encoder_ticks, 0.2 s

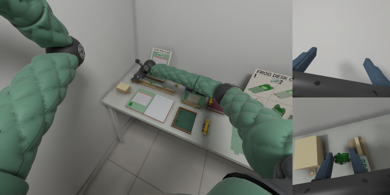R joints 57 32 -69 76 -108 44 -15, 979 -98 72, 43 52 -74, 77 -63 0, 37. L joints 84 -8 2 134 -53 -91 106, 472 376 999, 58 74 32, 73 -30 -62, 110. Torso joints 791. Base. Head -12 47. Camera 144 -19 749, 66 -14 -74, -21 -98 0
2696,2409,1267,2912,824,2550,1874,37,3003,1957,2066,3575,1440,1017,3258,110,791,0,0,2048,1910,2584

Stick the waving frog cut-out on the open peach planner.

2672,2450,1259,3015,762,2549,1961,36,3003,1957,2066,3575,1441,1017,3258,110,791,0,0,2048,1910,2583
